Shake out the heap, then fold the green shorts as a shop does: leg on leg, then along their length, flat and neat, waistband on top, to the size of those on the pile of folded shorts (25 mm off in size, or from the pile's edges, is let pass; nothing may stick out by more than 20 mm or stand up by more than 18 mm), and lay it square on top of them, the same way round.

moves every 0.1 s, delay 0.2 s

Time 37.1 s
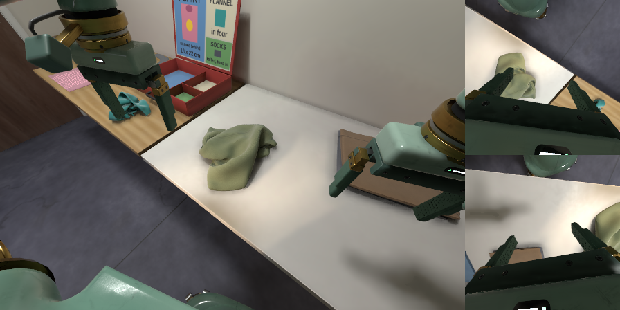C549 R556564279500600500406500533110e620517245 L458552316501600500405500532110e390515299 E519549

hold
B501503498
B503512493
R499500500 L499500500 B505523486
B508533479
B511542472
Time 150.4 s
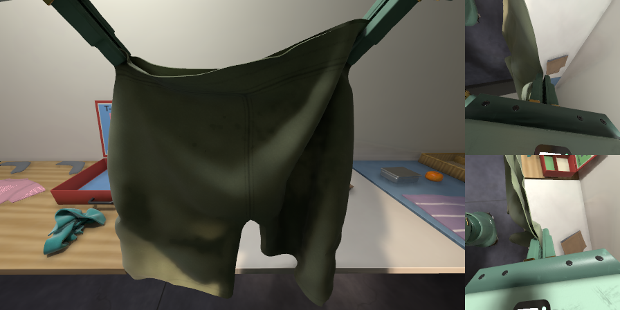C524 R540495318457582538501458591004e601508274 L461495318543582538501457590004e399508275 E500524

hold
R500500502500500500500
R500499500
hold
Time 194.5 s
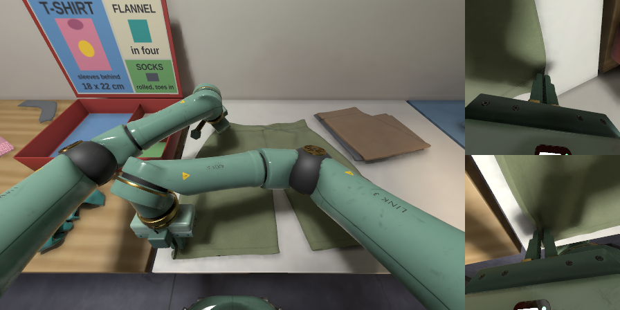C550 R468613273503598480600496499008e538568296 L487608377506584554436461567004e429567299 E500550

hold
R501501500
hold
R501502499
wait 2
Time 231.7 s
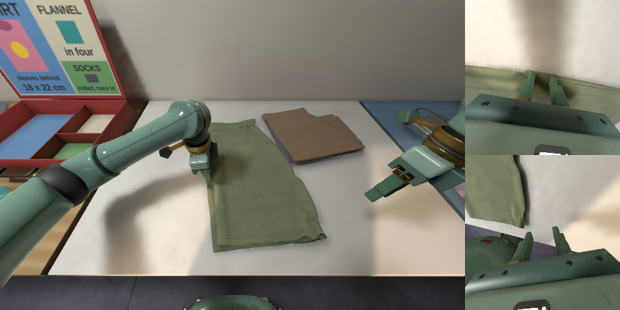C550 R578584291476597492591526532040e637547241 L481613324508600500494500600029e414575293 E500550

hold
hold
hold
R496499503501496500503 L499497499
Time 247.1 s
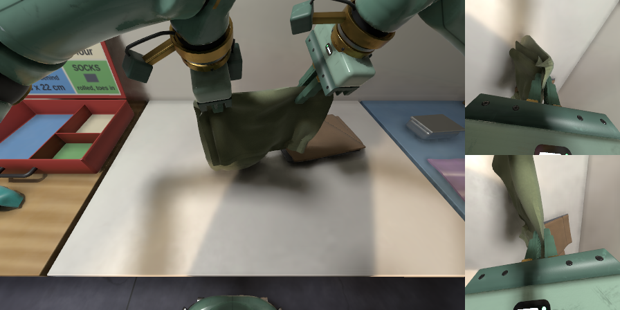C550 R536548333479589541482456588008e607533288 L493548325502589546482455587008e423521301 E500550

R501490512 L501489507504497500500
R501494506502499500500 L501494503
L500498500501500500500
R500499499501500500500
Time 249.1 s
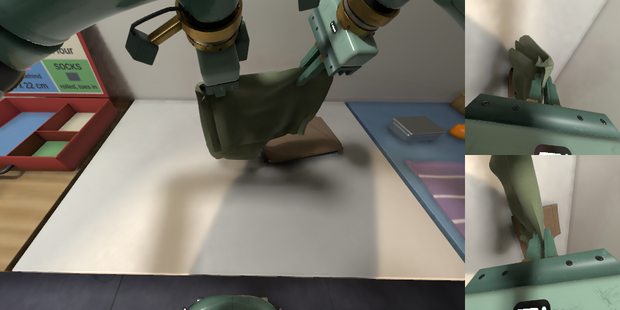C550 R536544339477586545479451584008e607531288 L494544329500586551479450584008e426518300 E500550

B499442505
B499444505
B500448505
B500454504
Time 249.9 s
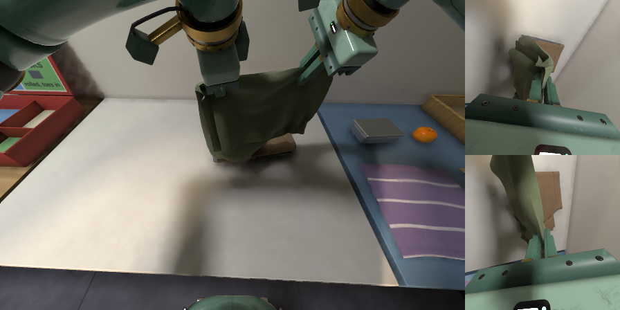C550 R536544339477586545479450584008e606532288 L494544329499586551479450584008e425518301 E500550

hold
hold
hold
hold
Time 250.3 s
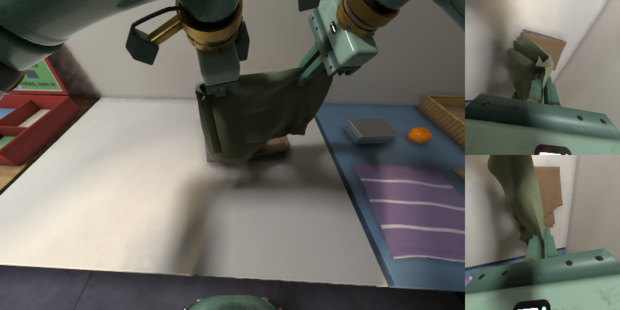C550 R536544339477586545479450584008e607532288 L494544329499586551479450584008e426518301 E500550

hold
hold
hold
hold
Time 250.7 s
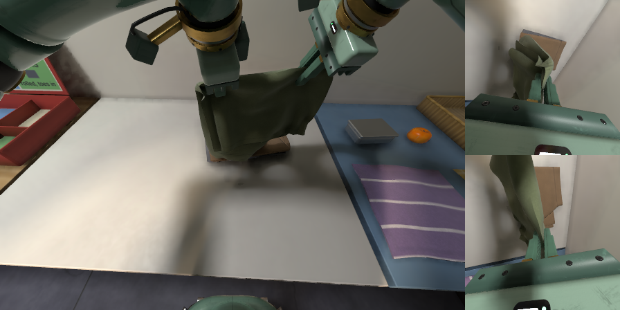C550 R536544339477586545479450584008e607532288 L494544329499586551479450584008e425518300 E500550

hold
hold
hold
hold
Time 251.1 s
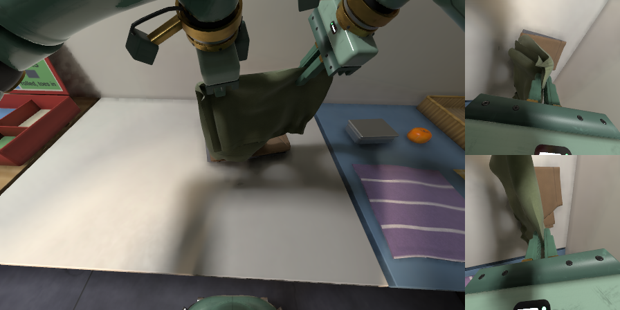C550 R536544339477586545479450584008e607531288 L494544329499586551479450584008e425518300 E500550

hold
hold
hold
hold
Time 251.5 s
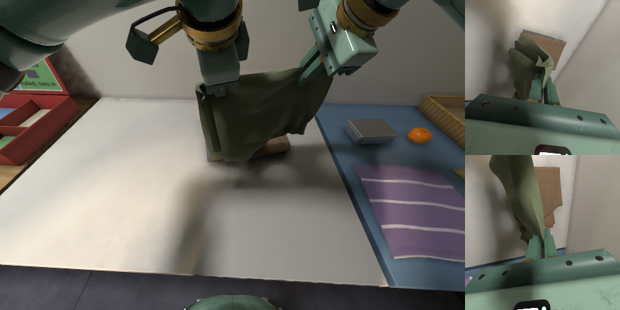C550 R536544339477586545479450584008e607531288 L494544329499586551479450584008e425518301 E500550

hold
hold
hold
hold
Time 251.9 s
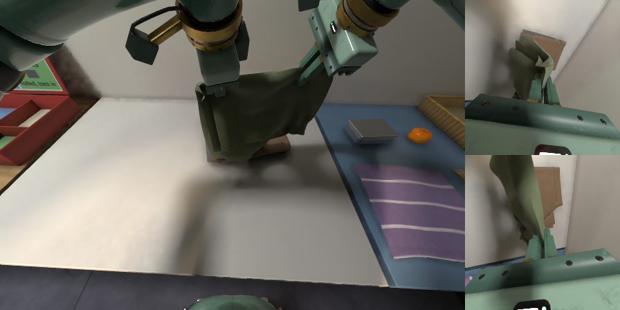C550 R536544339477586545479450584008e607531288 L494544329499586551479450584008e425518301 E500550

hold
hold
hold
hold
hold
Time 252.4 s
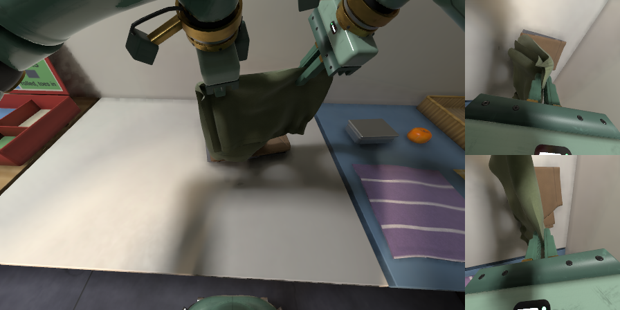C550 R536544339477586545479450584008e607531288 L494544329499586551479450584008e425518301 E500550

hold
hold
R498499505501500500500 L498499505501500500500
R497499512503500500500 L497499513503501500500
R495498519504501501500 L495499522504501501500
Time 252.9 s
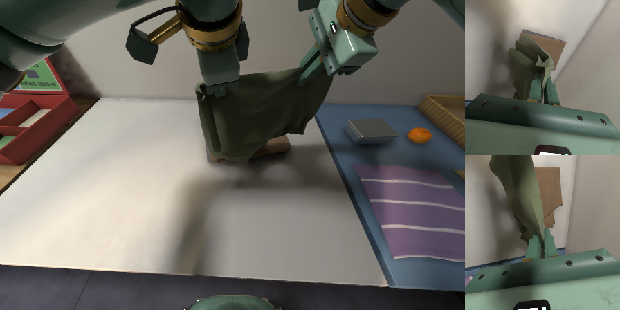C550 R536544339477586545479450584008e606532289 L494544329499586551479450584008e425518301 E500550

R494498524505501502500 L494498527505501501500
R493498527506501501500 L493498529506501501500
R493498528507501501500 L493498530507501501500e503523505
R493497527506501502500 L493498529507502501500
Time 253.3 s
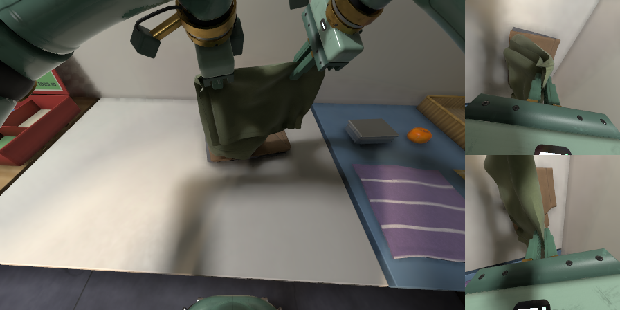C550 R534544349476583550481446582008e602532291 L491544339499583556481445582008e425524302 E500550

R494498527506501502500 L494498529506502501500
R494498527506501501500 L494497530506501501500
R493497528506501501500 L494497530507501501500
R493497528506501502500 L494498529507502501500
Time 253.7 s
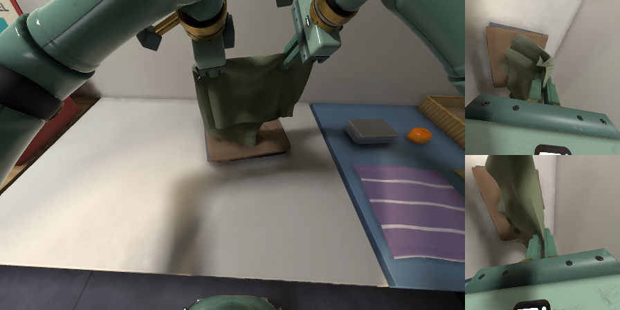C550 R532543361476579557483439577008e597534295 L488543352499579562484439577008e427534304 E500550

R494497527507501502500 L494498529507502501500
R494497528507501501500 L495497529506501501500
R494497528506501501500 L495497529506501501500
R494498529506501502500 L494497530507501501500
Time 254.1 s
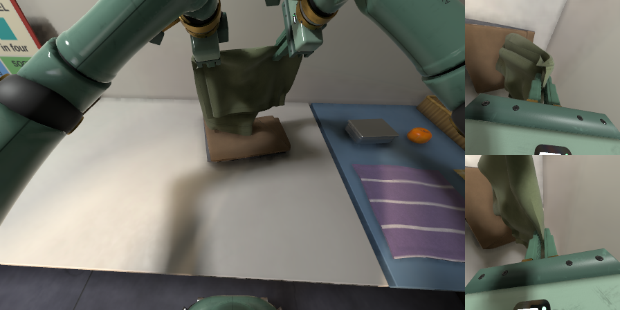C550 R529543374475573564486432572008e591535298 L486543366499573568486432572008e429539304 E500550

R493498531507501502500 L494498532508501501500
R493498533508500501500 L494499533509501501500
R493499533508500501500 L494499533509500501500
R493500533508500502500 L494500533508500501500
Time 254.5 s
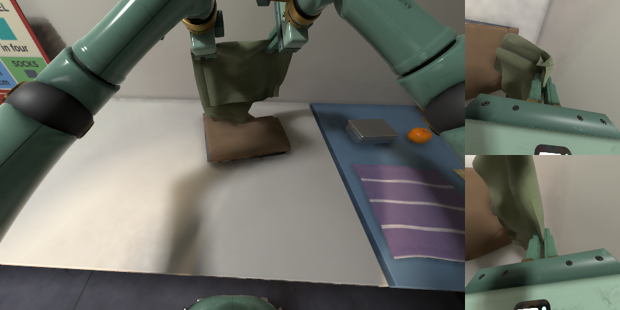C550 R526543388475567570488426566008e583536301 L483543380498567574488426567008e431541305 E500550

R493500532508500502500 L495500532508500501500
R494501529508500502500 L495501529508501501500
R495502525508500502500 L496503525508501501500
R496505520507500501500 L497506519507500500500
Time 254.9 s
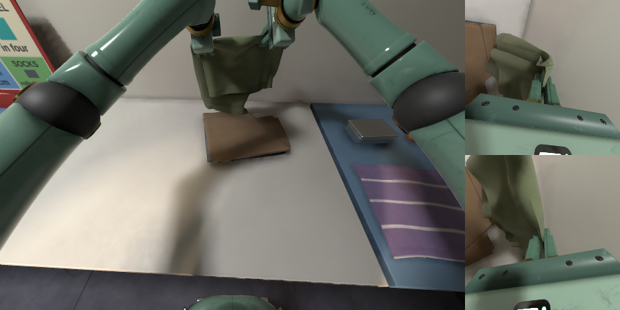C550 R524544402474559576489420559008e572538303 L480544395497559581490420559007e435541305 E500550

R497509515506500501500 L498509515506500500500
R497517512505500501500 L499517512505500500500
R498524509503500501500 L499524509504500501500
R498524506502500501500 L499523505
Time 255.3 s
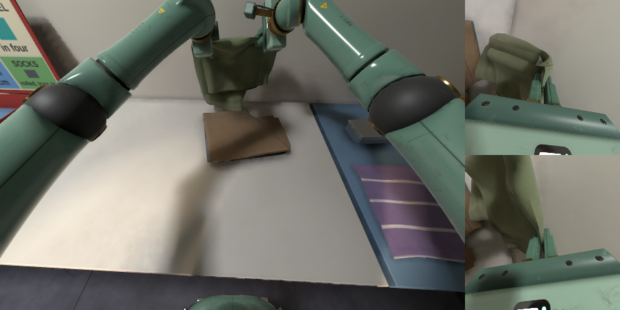C550 R522548411473552581490415551008e567541304 L479548403496552585491415552007e436544305 E500550

R499517503 L499517502
R500508500501500500500 L500509500
L500502499501500500500
hold
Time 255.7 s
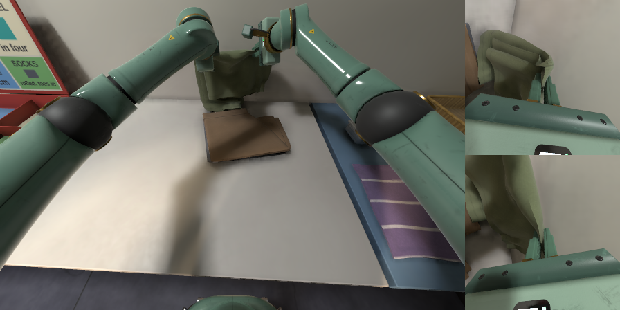C550 R522558414472550582491414550008e566546304 L478558406496550586491414550007e436548304 E500550

hold
R500499499
hold
L500498499
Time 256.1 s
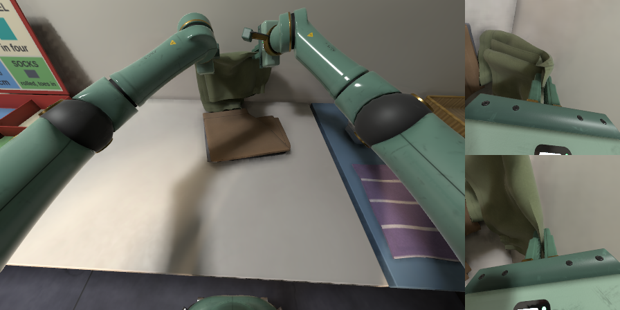C550 R522558414472550582490414549008e566546304 L478558406496550587491413549007e435548304 E500550

L500497499
hold
hold
hold
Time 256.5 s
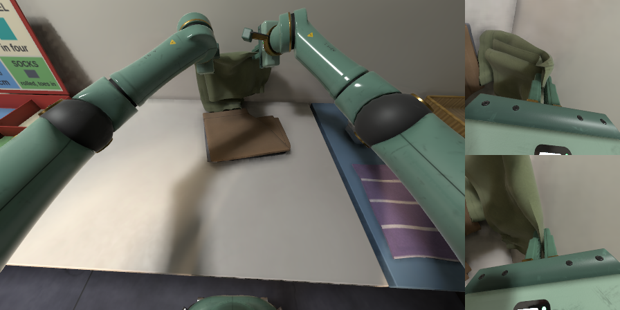C550 R522558414472550582490414549008e566546304 L478558406496550587491413549007e435548304 E500550

hold
hold
hold
R501503497499500500500 L501503497499501499500
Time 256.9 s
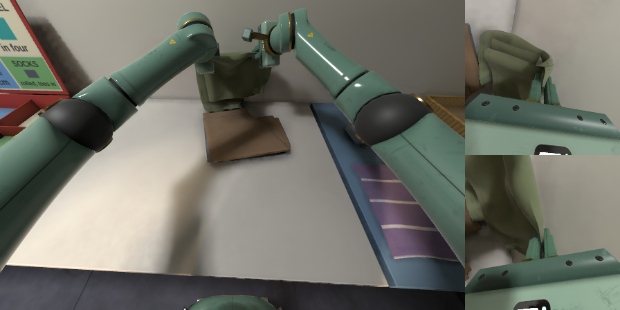C550 R522558414472550582490414549008e566546304 L478558406496550587491413549007e435548304 E500550

R501507494497500500500 L501508494497501499500
R501512492495500499500 L501512491495500499500
R501515489493500498500 L502515489493500499500
R502516487492500498500 L502515487492500499500
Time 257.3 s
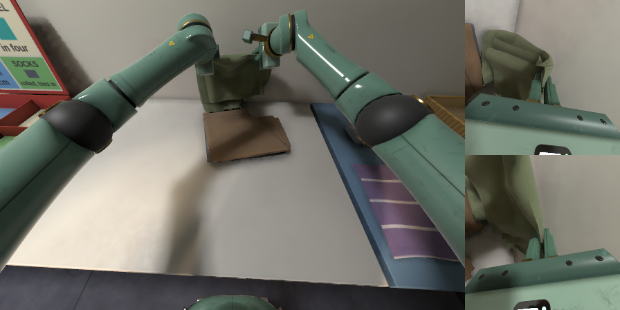C550 R522560412473553580490415552008e567547303 L479560404497553585491415552007e435550304 E500550

R503515487492500499500 L502514486491500498500
R503513486491500499500 L503514486491500498500
R503512485491500498500 L503513486492500499500
R502511485492500498500 L503511485492500499500
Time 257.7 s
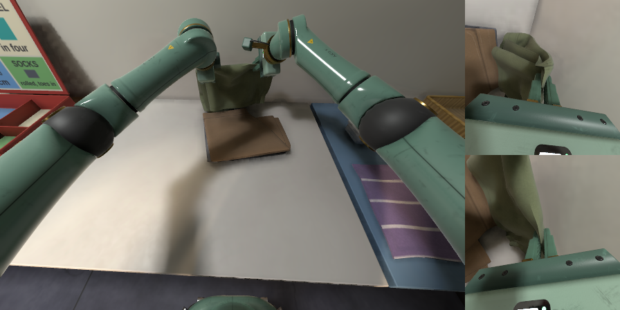C550 R523568407474563573489422562008e570548303 L479567399499563578489423562007e434552304 E500550

R503510484493500499500 L503509484493500498500
R503508484495500499500 L503508484495500499500
R503507483497500499500 L503507484497500500500e493504499
R503506482498500500500 L502506483498499500500
